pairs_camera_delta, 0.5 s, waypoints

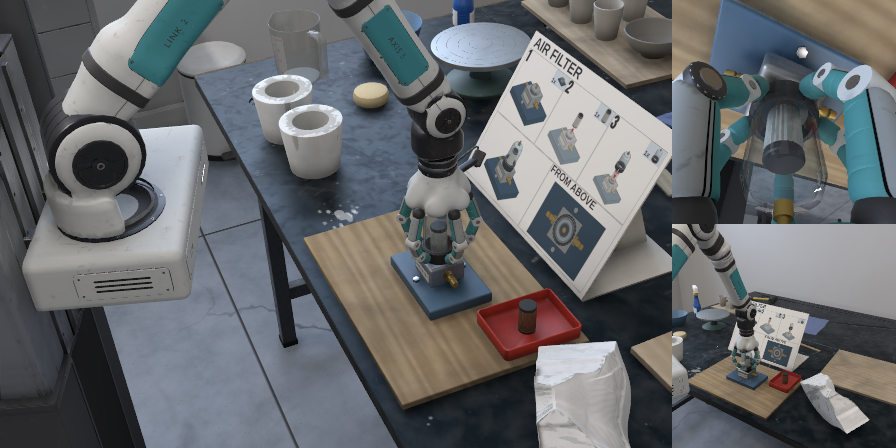R 166 34 1503, 8 80 60, -16 60 -78, 50, tips 0 -33 146, 32 -10 146, 20 27 146, -20 27 146, -31 -10 146. Camera 1825, -8 -80 -59

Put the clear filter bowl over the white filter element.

position x=+0 y=+1 z=+1 rotation rx=+2.6 ry=+25.6 rz=+19.1 grip=+3 thumb thumb_x=+0 thumb_y=-1 thumb_z=+0 index index_x=+2 index_y=-1 index_z=+0 middle middle_x=+0 middle_y=+1 middle_z=+0 ring ring_x=-1 ring_y=+2 ring_z=+0 little little_x=-2 little_y=-1 little_z=+0
